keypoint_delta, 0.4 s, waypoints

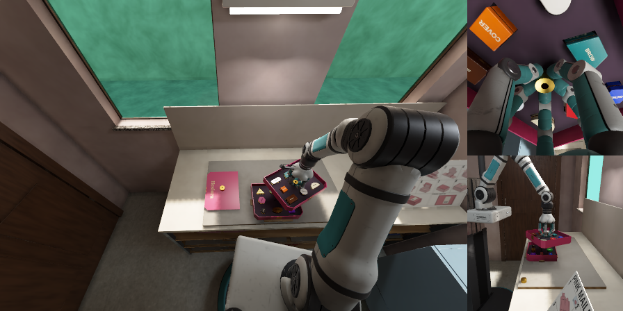R 335 731 443, 0 100 0, 89 0 45, 18, tips 0 -18 147, 17 -5 146, 9 13 147, -10 13 147, -16 -5 147. Base. Camera 921, 0 76 66, 100 0 0

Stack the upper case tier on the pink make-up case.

R413499467509499517487499481t500508496i489503494m494488493r507488493l512506493 B500500500
